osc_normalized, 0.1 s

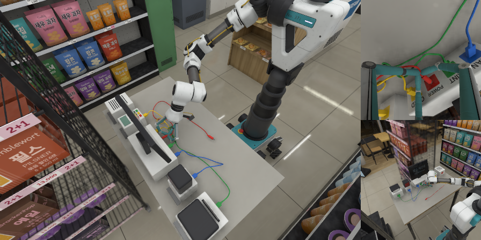R 665 -117 14, 41 1 -91, 84 38 38, 1, tips 0 -7 167, 6 2 167, -6 -4 167. Base. Camera 831 340 801, -30 -52 -80, -82 56 -6

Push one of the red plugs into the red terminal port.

[-0.037, 0.001, 0.001, -0.003, 0.059, 0.000, 0.94, 0.000, -0.006, 0.003, 0.006, 0.003, 0.003, -0.007, 0.003, 0.003, 0.000, 0.000, 0.000]
